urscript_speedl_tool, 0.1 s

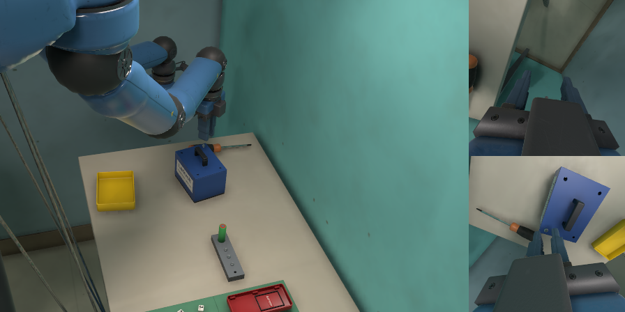R 3 931 1242, 0 100 -1, -51 0 -86, 18. L -134 1016 1442, 0 100 0, -60 0 80, 55. Base. Camera 1076, 5 63 78, 100 -9 0

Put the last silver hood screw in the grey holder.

speedl(in_tool([-0.012, -0.005, 0.064, 0.00, 0.00, -0.16]), a=5) # right
rq_move(206) # right
speedl(in_tool([0.000, 0.000, 0.000, 0.00, 0.00, 0.00]), a=5) # left
rq_move(106) # left
set_base([0.000, 0.000, 0.00])
